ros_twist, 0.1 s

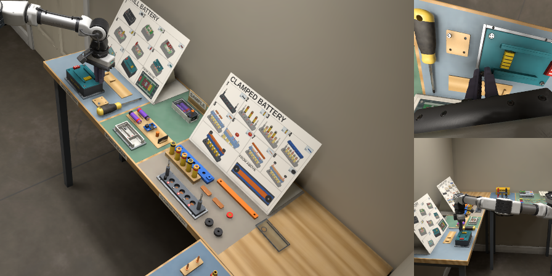R 848 -47 63, 0 0 -100, -41 91 0, 8. Base. Camera 144 -1223 1111, 56 46 -69, 74 -65 17

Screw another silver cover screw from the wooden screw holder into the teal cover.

twist: {linear: {x: 0.000, y: 0.000, z: 0.000}, angular: {x: 0.00, y: 0.01, z: -2.10}}
gripper: {position: 0.000}
cmd_vel: {linear: {x: 0.000, y: 0.000}, angular: {z: 0.00}}
